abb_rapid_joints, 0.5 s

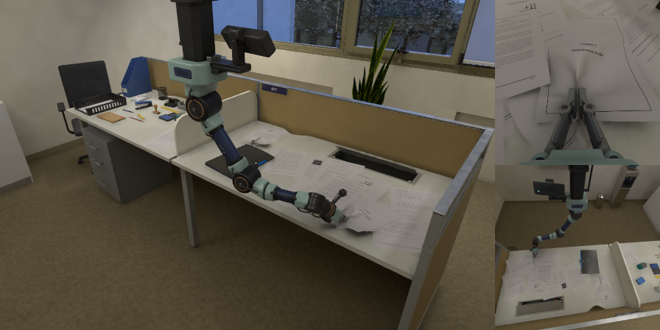R joints -11 27 65 46 -70 111, 546 265 770, 24 73 -64, 95 -30 0, 3. Torso joints 199. Base. Camera 1016 -888 1703, -58 65 -49, 76 65 -2
MoveAbsJ [-10.9,27.2,65.2,46.0,-69.9,110.8], vmax, fine, tool0;
g_MoveTo 2.6;
Set_torso [199.1];
Set_base [0.0,0.0,0.0];

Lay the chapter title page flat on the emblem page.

MoveAbsJ [-11.0,27.0,71.4,44.3,-74.4,115.7], vmax, fine, tool0;
g_MoveTo 5.3;
Set_base [-0.2,0.1,0.0];
